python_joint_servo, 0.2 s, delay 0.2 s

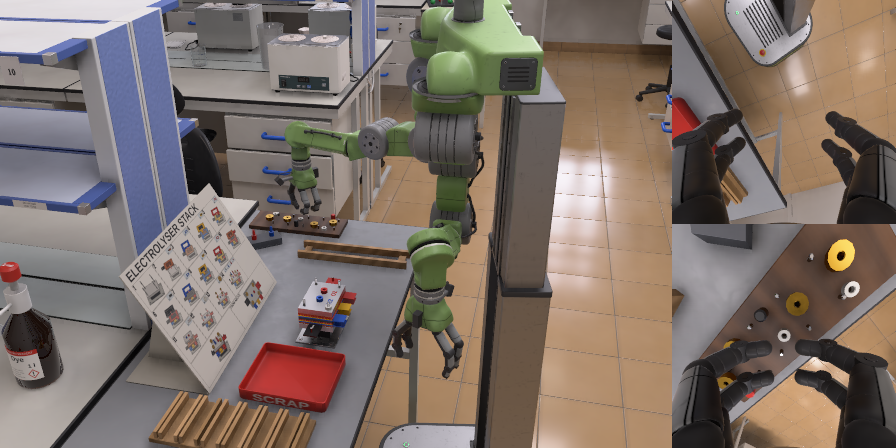R joints 35 1 65 20 32 -104 54, 463 -472 46, -1 0 -100, 55 -83 0, 22, tips 18 -19 130, 18 19 130, -18 19 131, -18 -19 130. L joints 78 -55 42 127 63 -151 -49, 114 346 131, 0 0 -100, -83 56 0, 93, tips 18 54 147, 18 -54 147, -18 -55 146, -18 55 147. Torso joints 824. Base. Camera 180 1517 1076, 8 -88 -48, -100 -8 -4
right.servo_j([0.614, 0.011, 1.136, 0.352, 0.560, -1.820, 0.946])
right.gripper.move(0.022)
right.move_thumb(0.018, -0.019, 0.130)
right.move_index(0.018, 0.019, 0.130)
right.move_middle(-0.018, 0.019, 0.131)
right.move_ring(-0.018, -0.019, 0.130)
left.servo_j([1.358, -0.954, 0.724, 2.220, 1.098, -2.640, -0.851])
left.gripper.move(0.093)
left.move_thumb(0.018, 0.054, 0.147)
left.move_index(0.018, -0.054, 0.147)
left.move_middle(-0.018, -0.055, 0.146)
left.move_ring(-0.018, 0.055, 0.147)
torso.move(0.824)
base.move(0.000, 0.000, 0.000)

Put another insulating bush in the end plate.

right.servo_j([0.622, 0.015, 1.132, 0.346, 0.565, -1.806, 0.980])
right.gripper.move(0.021)
right.move_thumb(0.018, -0.020, 0.130)
right.move_middle(-0.018, 0.018, 0.131)
right.move_ring(-0.018, -0.018, 0.130)
left.servo_j([1.356, -0.954, 0.724, 2.220, 1.097, -2.640, -0.850])
left.move_index(0.018, -0.055, 0.147)
left.move_ring(-0.018, 0.055, 0.146)
base.move(0.000, 0.000, -0.001)
